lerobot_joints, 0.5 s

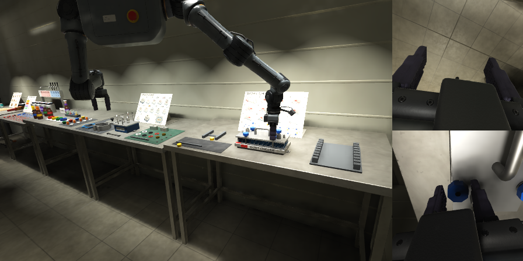R joints -37 36 36 62 -56 -28 -50, 62 -659 102, 0 -1 -100, 94 -34 0, 41. L joints -12 2 13 114 19 -104 -48, 342 361 259, 0 0 -100, -29 -96 0, 94. Torso joints 762. Base. Camera -1034 -328 505, 95 6 -30, 4 -100 -8
{"right_j1.pos": -36.9, "right_j2.pos": 36.5, "right_j3.pos": 36.2, "right_j4.pos": 62.1, "right_j5.pos": -56.4, "right_j6.pos": -28.3, "right_j7.pos": -50.0, "right_grip.pos": 44, "left_j1.pos": -12.0, "left_j2.pos": 2.0, "left_j3.pos": 12.7, "left_j4.pos": 114.2, "left_j5.pos": 19.1, "left_j6.pos": -103.7, "left_j7.pos": -47.8, "left_grip.pos": 100, "t1.pos": 761.8, "forward.pos": 0.0, "left.pos": 0.0, "turn_left.pos": 0.0}

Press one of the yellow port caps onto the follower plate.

{"right_j1.pos": -40.7, "right_j2.pos": 34.2, "right_j3.pos": 41.6, "right_j4.pos": 75.0, "right_j5.pos": -64.2, "right_j6.pos": -33.6, "right_j7.pos": -41.5, "right_grip.pos": 41, "left_j1.pos": -12.0, "left_j2.pos": 2.0, "left_j3.pos": 12.7, "left_j4.pos": 114.1, "left_j5.pos": 19.1, "left_j6.pos": -103.7, "left_j7.pos": -47.8, "left_grip.pos": 100, "t1.pos": 762.1, "forward.pos": 0.1, "left.pos": -0.1, "turn_left.pos": 0.0}
